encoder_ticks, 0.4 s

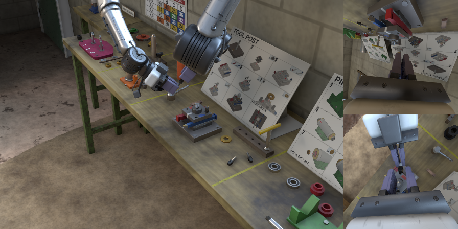R joints -38 1 -39 109 12 -86 76, -3 49 203, -42 39 -82, 68 73 0, 25. L joints -29 35 -77 91 -101 -41 106, -37 79 149, 60 -56 -57, 68 73 0, 6. Torso joints 710. Base. Camera -717 -904 818, 47 69 -55, 82 -57 -1
1618,2058,1603,3289,2186,1071,2911,25,1721,2444,1176,3088,898,1581,3255,6,710,0,0,2048

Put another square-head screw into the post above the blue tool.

1620,2056,1600,3261,2186,1098,2901,25,1721,2444,1176,3088,898,1580,3255,0,710,0,0,2048
